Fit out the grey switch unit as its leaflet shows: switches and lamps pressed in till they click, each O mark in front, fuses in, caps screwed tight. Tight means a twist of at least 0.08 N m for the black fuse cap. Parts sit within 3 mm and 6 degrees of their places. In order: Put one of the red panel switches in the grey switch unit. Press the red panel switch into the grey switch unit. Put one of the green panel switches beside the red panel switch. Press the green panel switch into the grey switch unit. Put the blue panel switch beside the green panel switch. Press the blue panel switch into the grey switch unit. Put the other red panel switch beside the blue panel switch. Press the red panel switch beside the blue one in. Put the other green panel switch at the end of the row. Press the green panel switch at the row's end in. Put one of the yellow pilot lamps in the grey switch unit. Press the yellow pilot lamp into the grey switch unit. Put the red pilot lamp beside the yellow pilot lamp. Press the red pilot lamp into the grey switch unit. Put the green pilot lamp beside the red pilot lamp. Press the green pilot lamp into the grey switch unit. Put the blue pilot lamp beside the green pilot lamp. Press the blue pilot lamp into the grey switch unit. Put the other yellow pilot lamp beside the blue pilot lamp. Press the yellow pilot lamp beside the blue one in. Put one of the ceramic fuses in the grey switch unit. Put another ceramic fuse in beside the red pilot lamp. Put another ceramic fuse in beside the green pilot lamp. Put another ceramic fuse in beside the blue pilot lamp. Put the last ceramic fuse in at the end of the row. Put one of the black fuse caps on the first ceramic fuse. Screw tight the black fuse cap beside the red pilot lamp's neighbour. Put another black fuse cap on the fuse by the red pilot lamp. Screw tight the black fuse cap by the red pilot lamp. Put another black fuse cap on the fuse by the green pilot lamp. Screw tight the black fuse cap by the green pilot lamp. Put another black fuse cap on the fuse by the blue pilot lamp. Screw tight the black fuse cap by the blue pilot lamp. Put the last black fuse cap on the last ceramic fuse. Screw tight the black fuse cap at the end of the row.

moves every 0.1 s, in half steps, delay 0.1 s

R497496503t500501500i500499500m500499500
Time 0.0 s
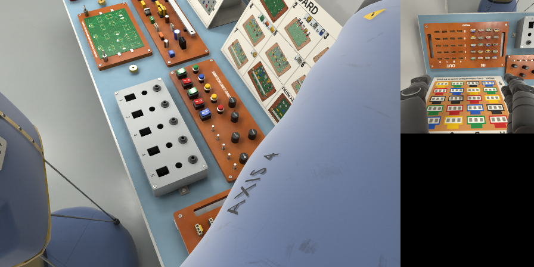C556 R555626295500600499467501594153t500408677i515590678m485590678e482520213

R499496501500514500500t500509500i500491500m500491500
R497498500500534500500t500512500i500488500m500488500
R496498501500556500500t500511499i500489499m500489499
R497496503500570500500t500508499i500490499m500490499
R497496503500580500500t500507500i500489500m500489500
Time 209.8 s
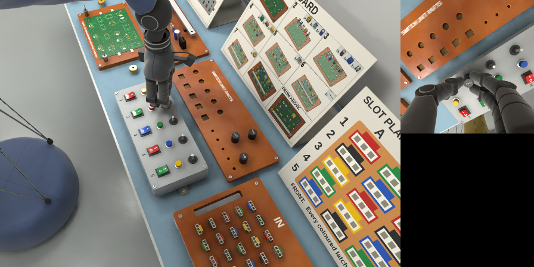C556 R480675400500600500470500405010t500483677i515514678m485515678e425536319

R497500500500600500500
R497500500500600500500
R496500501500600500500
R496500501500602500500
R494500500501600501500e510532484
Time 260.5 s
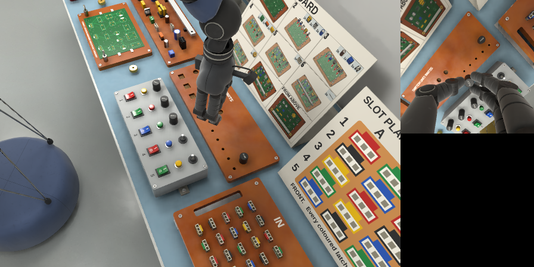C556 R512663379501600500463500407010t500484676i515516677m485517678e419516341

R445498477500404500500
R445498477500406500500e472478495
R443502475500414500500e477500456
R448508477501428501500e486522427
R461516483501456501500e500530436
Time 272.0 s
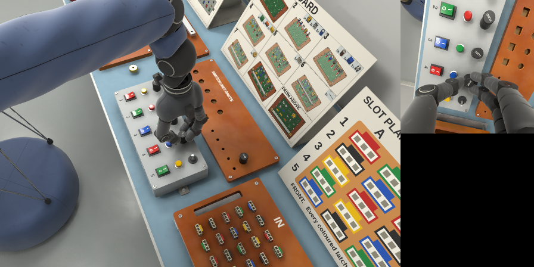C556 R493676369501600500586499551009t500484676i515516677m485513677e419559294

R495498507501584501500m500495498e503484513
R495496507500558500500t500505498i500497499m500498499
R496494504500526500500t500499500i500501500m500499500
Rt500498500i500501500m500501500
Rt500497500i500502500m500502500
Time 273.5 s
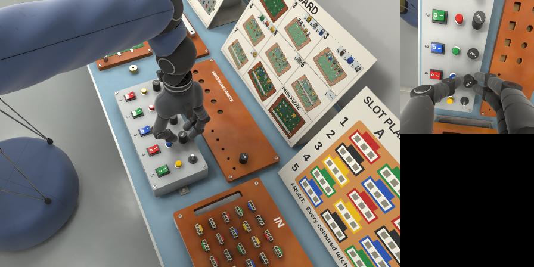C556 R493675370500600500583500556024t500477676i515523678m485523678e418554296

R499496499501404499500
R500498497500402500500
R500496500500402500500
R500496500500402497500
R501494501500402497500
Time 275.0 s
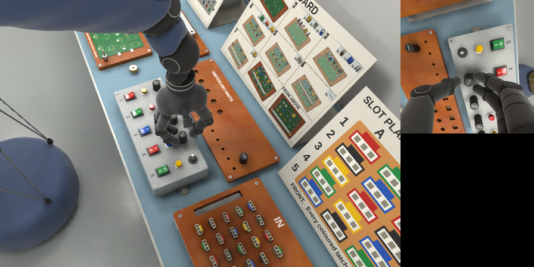C556 R494675371500600500403500477026t500475677i515523678m485523678e415529315

R497498503501408499500e504496510
R496500501500422500500t500504500i500498500m500497500e507510496
R497500500499452499500t500505500i500496500m500495500
R497498503499482499500t500505500
Rt500505500i500496500m500495500
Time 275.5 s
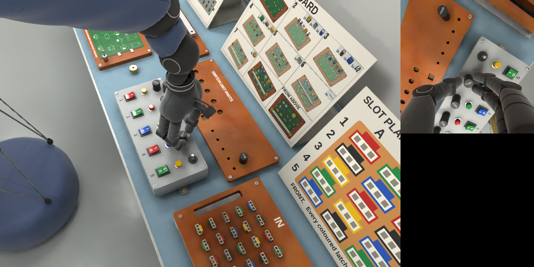C556 R494676371500600500437500422018t500480677i515520678m485519678e415526319

R496496501t500505500i500496500m500495500
Rt500505500i500496500m500495500
Rt500501500i500496500m500499500
Rt500505498i500498499m500497499
Rt500513494i500493497m500491496
Rt500521490i500487494m500485493
R497496500501504499500t500522489i500485494m500483493
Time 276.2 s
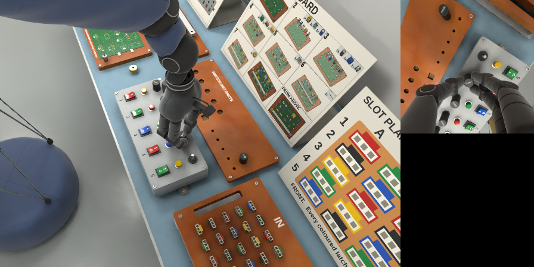C556 R494676371500600500437500422011t500483677i515517678m485516678e415526319

R499496499501528499500i500485494
R499494499500558500500m500485494
R499494499500582500500
R499496499500596500500
R497496497501600501500
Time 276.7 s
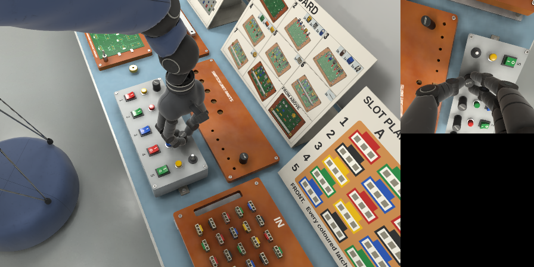C556 R494676371500600500413500450008t500485676i515516677m485513677e416530315

R497494497501600501500
R496496498500602500500
R493496498499602501500
R493496498499602501500
R494496500500602500500
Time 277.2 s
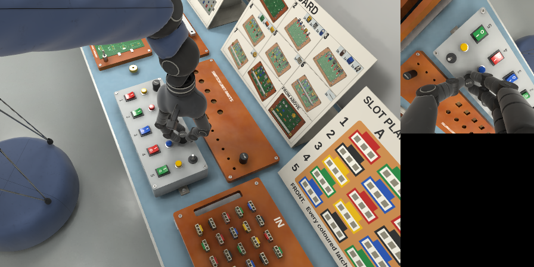C556 R494676370500600500413500549007t500485676i515516677m485513677e417541305

R493496501500600500500
R493496501500600500500
R491496502499598501500
R491496502500598503500
R493496504501598501500
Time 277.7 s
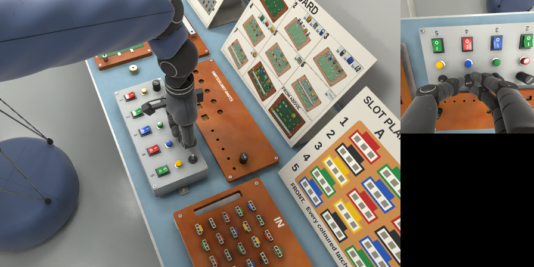C556 R494676369501600500478500598007t500485676i515516677m485513677e418548300

R493496504500596500500
R491496505500596500500
R493496507499596501500
R494496505500598503500
R495496507501596501500
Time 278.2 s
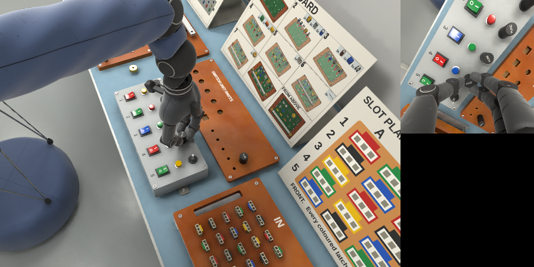C556 R493676369500600500569500572007t500485676i515515677m485513677e419556295

R495496507500596500500e504512496
R495496507500588500500e502484511
R497496505500574500500t500515494i500493497m500488496e502486511
R497494503500544500500t500504499i500501500m500495499
R500492500t500499500i500505501m500498499
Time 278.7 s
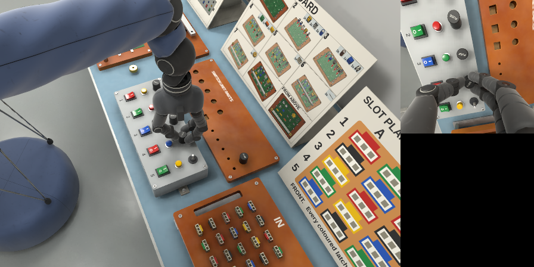C556 R492676370500600500600500508007t500485676i515510676m485518678e419555296

Rt500498500i500506501m500498499
Rt500497499i500507501m500500499
Rt500496499i500506500m500502499
R496496501t500494500i500508501m500504500
Ri500507501m500504500
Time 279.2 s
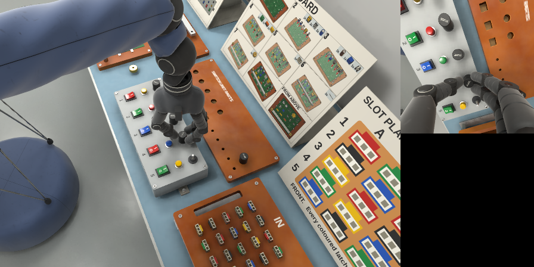C556 R493676370500600500600500501016t500480676i515517677m485519678e419555296

Ri500504501
R499488501t500499500
R499476501
R513464497500488500500
R535462488500468500500
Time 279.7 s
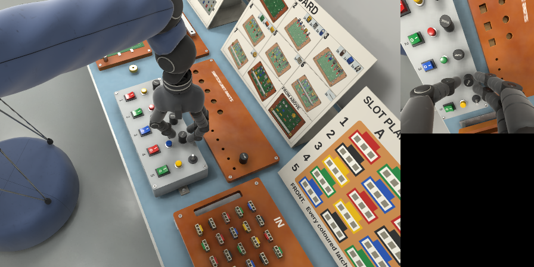C556 R493673370500600500600500502025t500475676i515523678m485523678e418553296

R556470482500446500500
R565484480500428500500
R568492477500418497500
R568494477500414497500
R568494477500414497500
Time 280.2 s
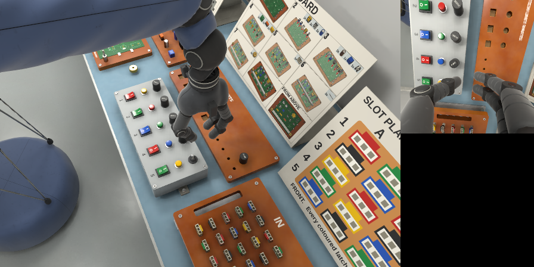C556 R507668366499600500586500551025t500475676i515523678m485523678e421547305

R568498477500414497500
R568500477500412497500
R564510478499416496500
R558522481499426496500
R538530485500450497500
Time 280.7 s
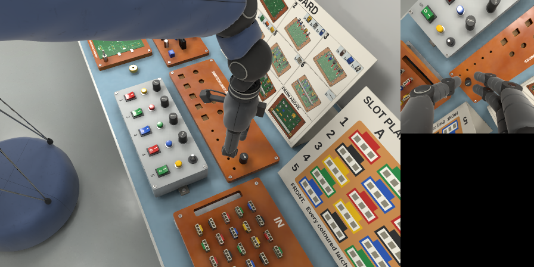C556 R526670360499600500523500597025t500475676i515523678m485523678e429541320

R516528494500478497500
R501520499
R496510501
R496504501
R496502501
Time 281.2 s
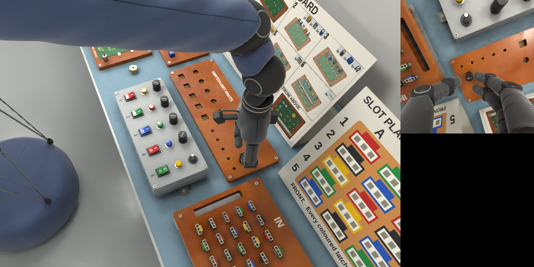C556 R532677358500600500501500600025t500475676i515523678m485523678e433543324

hold
hold
hold
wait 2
R499504501
R500510503
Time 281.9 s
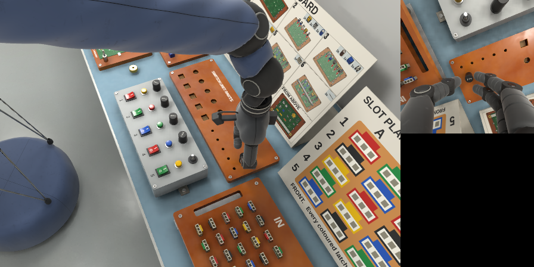C556 R532677358500600500501500600025t500475676i515523678m485523678e433543324

R499518501
R499520501
R497518500
R499512501
R499508501
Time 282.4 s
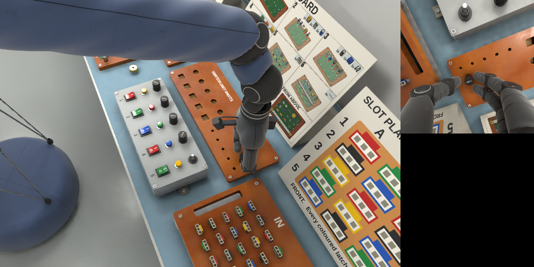C556 R532683358500600500501500600025t500475676i515523678m485523678e435546324

R497504500
hold
R496496501
Rt500504500i500497500m500497500
Ri500496500m500496500
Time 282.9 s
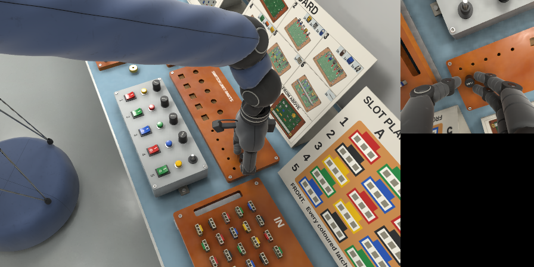C556 R532684358500600500501500600025t500475676i515523678m485523678e435547324

Rt500504500i500496500
Rt500504500i500496500m500496500
Rt500504500i500496500m500496500
Rt500504500i500496500m500496500
Rt500499500i500496500m500501500
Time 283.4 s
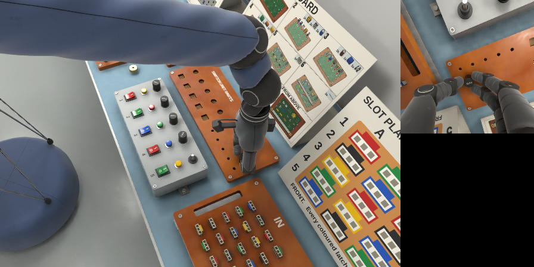C556 R532684358500600500501500600014t500481676i515518678m485518678e435547324

Rt500501500i500499500m500499500
Rt500504498i500498499m500497499
Rt500507498i500498499m500496499
Rt500504498i500499499m500498499
Rt500504499i500498499m500497499
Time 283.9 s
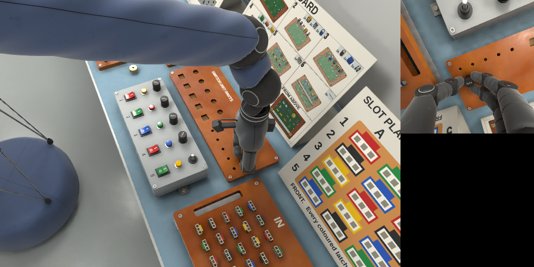C556 R532684358500600500501500600012t500482676i515517678m485517678e435547324

Ri500496499
Rt500504499m500496499
hold
R499494501t500505498
R499484501
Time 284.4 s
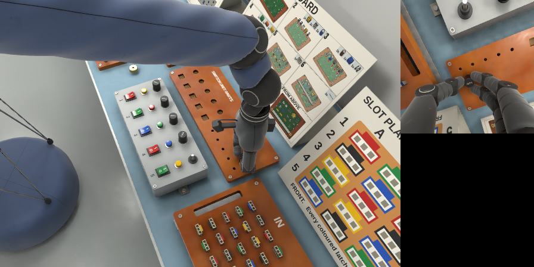C556 R532684358500600500501500600011t500483676i515516678m485517678e435547324

R497470500500496500500i500496498
R494450500500482500500
R493436501500464500500
R490440501500438500500t500505498m500495498
R487454501499416499500t500506498i500495498m500494498e488452540
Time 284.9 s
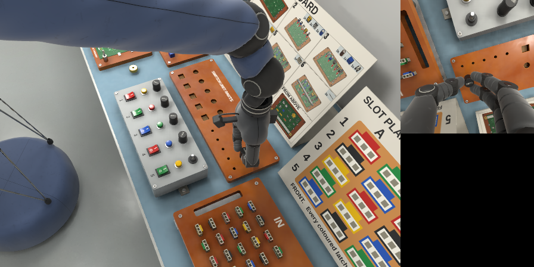C556 R532676358500600500488500599011t500483676i515516678m485517678e432541325

R483466499499406499500t500507498i500494498
R480466499500404500500
R475472498500406500500
R472474498499406499500
R469480498499406499500
